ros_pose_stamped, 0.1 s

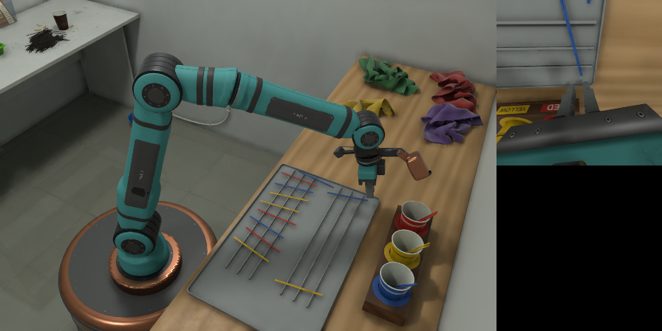R 540 562 60, 19 13 -97, -58 81 -1, 16. Camera 1030 -277 977, -59 46 -67, 61 79 0
pose: {position: {x: 0.5400, y: 0.5624, z: 0.0597}, orientation: {x: -0.304, y: 0.946, z: 0.032, w: 0.111}}
gripper: {position: 0.0157}

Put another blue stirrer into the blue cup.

pose: {position: {x: 0.5347, y: 0.5656, z: 0.0269}, orientation: {x: -0.308, y: 0.946, z: 0.029, w: 0.099}}
